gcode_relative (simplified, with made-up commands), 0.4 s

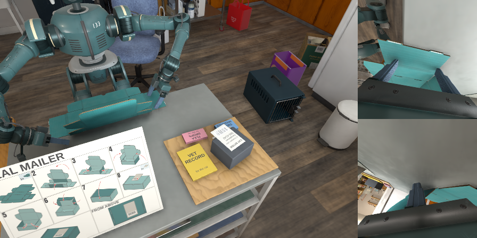R 587 -212 29, 1 77 -64, -77 -40 -49, 0. L 474 207 18, 0 -51 -86, 100 0 0, 96. Base. Camera 1296 -28 757, -63 29 -72, 41 91 0

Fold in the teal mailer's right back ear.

T1 G91 G1 X-8.7 Y14.5 Z-1.0 A0.0 B0.0 C0.0 S0.1
